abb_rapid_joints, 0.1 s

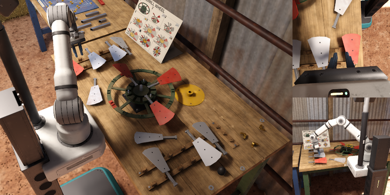R joints -67 45 82 -7 67 -20, 302 520 123, 1 -26 -96, -100 -1 -1, 24. Torso joints 564. Base. Camera -102 -830 1202, 38 57 -73, 84 -53 2
MoveAbsJ [-67.4,44.8,82.4,-6.7,67.0,-19.6], vmax, fine, tool0;
g_MoveTo 24.4;
Set_torso [564.0];
Set_base [0.0,0.0,0.0];

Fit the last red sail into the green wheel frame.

MoveAbsJ [-72.4,55.4,64.1,-7.0,82.2,-15.9], vmax, fine, tool0;
